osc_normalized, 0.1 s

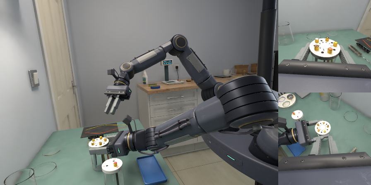R 637 -99 192, 47 55 -69, 76 -65 0, 20. L 696 -21 87, 89 -42 -16, -42 -91 0, 74. Camera 641 574 391, -19 -96 -19, -97 21 -8

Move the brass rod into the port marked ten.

[-0.004, -0.004, 0.003, 0.000, 0.000, 0.000, 0.64, 0.000, -0.001, 0.000, 0.000, 0.000, 0.000, -0.17]
